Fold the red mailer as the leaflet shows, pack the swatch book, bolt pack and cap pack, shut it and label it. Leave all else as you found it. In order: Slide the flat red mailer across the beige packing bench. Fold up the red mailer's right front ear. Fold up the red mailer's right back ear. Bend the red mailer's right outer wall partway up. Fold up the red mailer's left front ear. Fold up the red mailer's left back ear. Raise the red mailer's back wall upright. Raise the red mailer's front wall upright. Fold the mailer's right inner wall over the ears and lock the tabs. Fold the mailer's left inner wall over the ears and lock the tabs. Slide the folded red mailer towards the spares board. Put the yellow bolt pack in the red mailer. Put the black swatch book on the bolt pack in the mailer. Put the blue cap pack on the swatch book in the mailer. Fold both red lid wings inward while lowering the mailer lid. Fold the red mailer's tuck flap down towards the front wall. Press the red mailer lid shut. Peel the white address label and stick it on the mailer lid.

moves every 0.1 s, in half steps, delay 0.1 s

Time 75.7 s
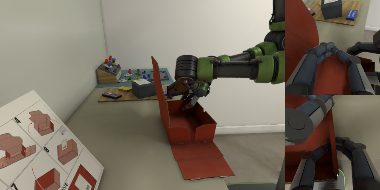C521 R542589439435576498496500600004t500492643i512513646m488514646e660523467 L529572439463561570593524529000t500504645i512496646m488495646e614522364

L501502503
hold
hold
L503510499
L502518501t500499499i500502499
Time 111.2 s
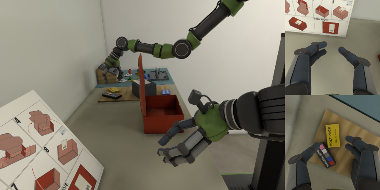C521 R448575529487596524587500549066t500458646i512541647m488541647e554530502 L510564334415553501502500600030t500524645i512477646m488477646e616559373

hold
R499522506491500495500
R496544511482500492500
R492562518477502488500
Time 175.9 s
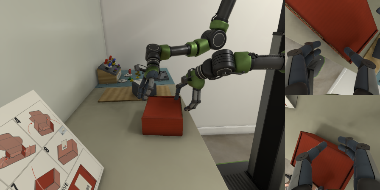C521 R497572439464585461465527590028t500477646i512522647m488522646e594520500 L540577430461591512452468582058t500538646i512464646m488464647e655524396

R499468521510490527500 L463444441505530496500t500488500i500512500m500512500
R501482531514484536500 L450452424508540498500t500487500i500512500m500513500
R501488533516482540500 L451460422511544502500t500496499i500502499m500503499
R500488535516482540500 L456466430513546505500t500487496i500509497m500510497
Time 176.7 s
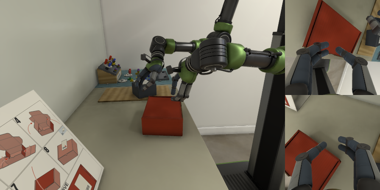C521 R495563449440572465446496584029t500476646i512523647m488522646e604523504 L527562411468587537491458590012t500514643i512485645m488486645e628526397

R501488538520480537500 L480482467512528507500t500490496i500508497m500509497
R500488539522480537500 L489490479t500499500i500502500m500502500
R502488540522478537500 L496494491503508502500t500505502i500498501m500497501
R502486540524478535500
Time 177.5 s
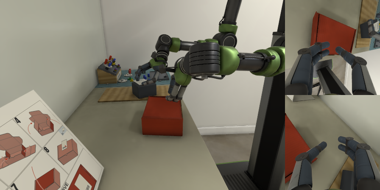C521 R495559461424553464438454564029t500476646i512523647m488522646e612525507 L523559406471583548507452587015t500517645i512484646m488485646e620524393

R499486541528476531500
R500486544528476531500
R501486542529476529500
R500488544528476528500
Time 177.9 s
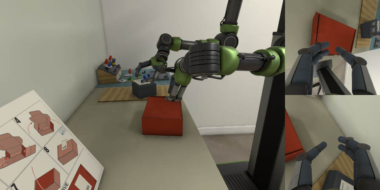C521 R494557469420544460441432544029t500476646i512523647m488522646e615525508 L523559406471583548507452587016t500517645i512484647m488484647e619524393

R498486543529476526500
R498486543529474526500
R500488544531474526500
R500490544532474524500
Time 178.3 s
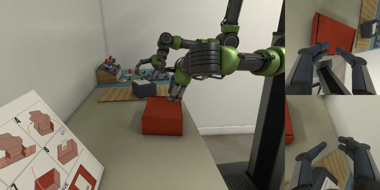C521 R494555476420539455448418523029t500476646i512523647m488522646e616526509 L523559406471583548507452587016t500517645i512484647m488484647e620524393

R499490546532474521500
R499490546533474519500
R498492547533474519500
R498494547534472518500
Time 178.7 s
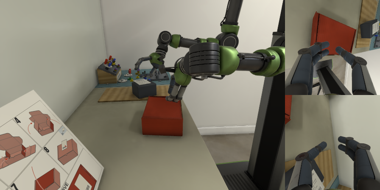C521 R494553483422538450457410499029t500476646i512523647m488522646e615525509 L523559406471583548507452587016t500517645i512484647m488484647e620524393

R498496547533472515500
R498498547534470513500
R499500546535470511500
R497502545533470510500
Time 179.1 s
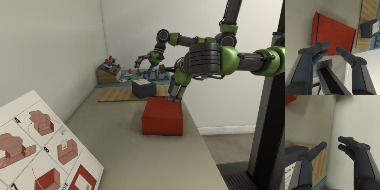C521 R493553491428541444467409475029t500476646i512523647m488522646e613525510 L523559406471583548507452587016t500517645i512484647m488484647e620524393

R496502546534470509500
R496504546534468506500
R496504546535468504500
R497504545533468503500
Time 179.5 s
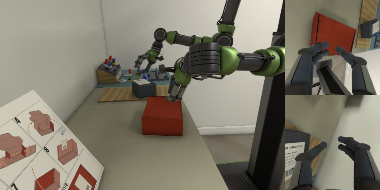C521 R492554498435548441477414455029t500476646i512523647m488522646e609525511 L523559406471583548507452587016t500517645i512484647m488484647e620524393

R497504545534468502500
R497504545532466501500
R498502543533466499500
R498504543533466496500
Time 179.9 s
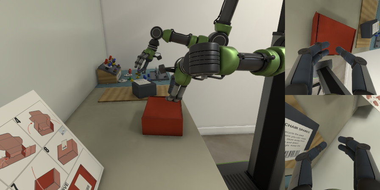C521 R492555505446559440488424436029t500476646i512523647m488522646e604523513 L523559406471583548507452587016t500517645i512484647m488484647e620524393

R496504542532466493500
R496502542530464492500
R494502541530464492500
R494502541529464490500
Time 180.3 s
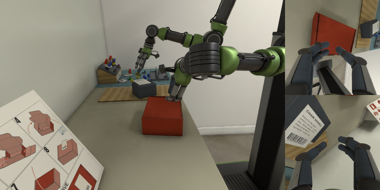C521 R491556512460571442501438422029t500476646i512523647m488522646e597521515 L523559406471583548507452587016t500517645i512484647m488484647e620524393

R495502539529464487500
R497504540527464486500
R495502539526464483500
R495502539525466482500
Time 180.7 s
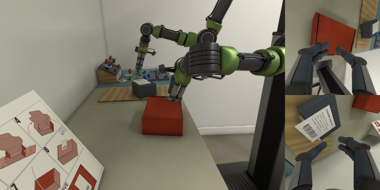C521 R491557520479584449516452414029t500476646i512523647m488522646e588517517 L523559406471583548507452587016t500517645i512484647m488484647e620524393

R495502536522466478500
R496504535520466477500
R497504533519466476500
R497504528515472479500
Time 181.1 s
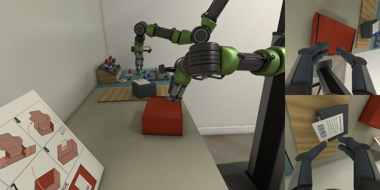C521 R490558526497590457527459413029t500476646i512523647m488522646e580514518 L523559406471583548507452587016t500517645i512484647m488484647e620524393

R498502522511478481500
R500500512507486488500
R501498505
hold
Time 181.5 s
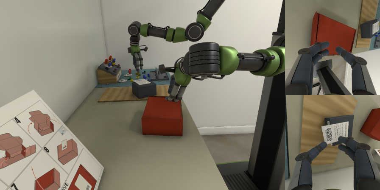C521 R490559530514592465535462415029t500476646i512523647m488522646e573509519 L523559406471583548507452587016t500517645i512484647m488484647e620524393

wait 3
R501498498
hold
hold
R501516498496500500500
R501536498492500498500
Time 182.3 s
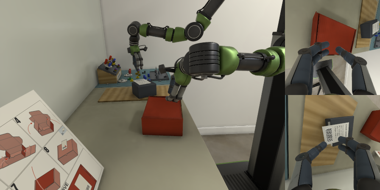C521 R490559530515593465536462415029t500476646i512523647m488522646e573509519 L523559406471583548507452587016t500517645i512484647m488484647e620524393

R500554500487498495500
R498562499485498494500 L502498501
R498566499489498496500
R501564498492500498500
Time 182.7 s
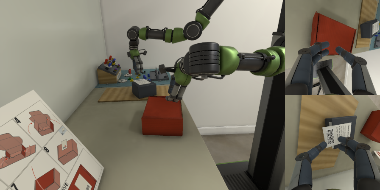C521 R489566530517590460535456417029t500476646i512523647m488522646e571507521 L523559406471583548507452587016t500517645i512484647m488484647e620524393

R503550499
R504534498t500505500i500496500m500496500
R505516496t500506500i500495500
R505504491i500495500m500496500
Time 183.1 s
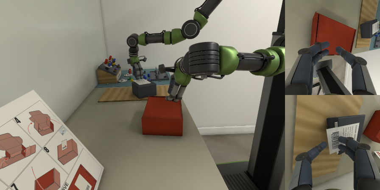C521 R489576530519588456535453419025t500479646i512521647m488520646e569506522 L523559406471583548507452587016t500517645i512484647m488484647e620524393

R506498490t500506500i500495500m500496500
R507496488t500506500i500495500m500496500
R507494492t500506500i500498500m500496500
R506494494t500507499i500500499m500496500
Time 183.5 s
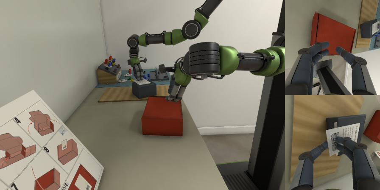C521 R490576528518588457535453419015t500484646i512516647m488516646e570507521 L523559406471583548507452587016t500517645i512484647m488484647e620524393

R506494494t500502499i500501500m500496500
R506494494t500503499i500499500m500499500
R506494494t500505498i500496499m500498499
R505494496t500509497i500493498m500496498
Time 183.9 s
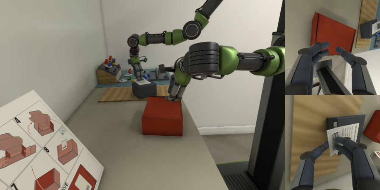C521 R490576528518588457535453419012t500486646i512516647m488513647e570507521 L523559406471583548507452588016t500517645i512484647m488484647e620524393

R504494493t500510496i500493498m500495498
R505496491
Rt500505498m500495498
Ri500495498
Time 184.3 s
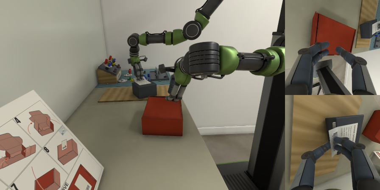C521 R490575528518588457535453419002t500492643i512512646m488512646e571507520 L523559406471583548507452588016t500517645i512484647m488484647e620524393

Rt500503499
hold
Ri500496499
hold
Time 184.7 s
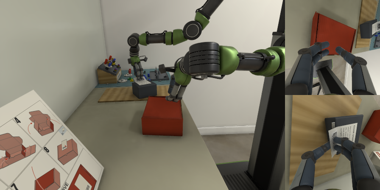C521 R490575527518588456535453419001t500492643i512511645m488511645e571507520 L523559406471583548507452587016t500517645i512484647m488484647e620524393

hold
R504490498
R505482496
R505472496
R504466498t500503499
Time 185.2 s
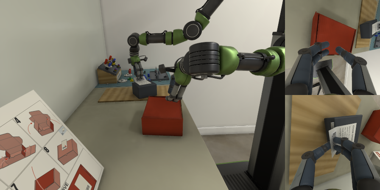C521 R490574527518588456535453419000t500493643i512510645m488510645e571508520 L523559406471583548507452587016t500517645i512484647m488484647e620524393

R505452496
R506436494
R505424491i500497499
R505422491i500497499m500497500
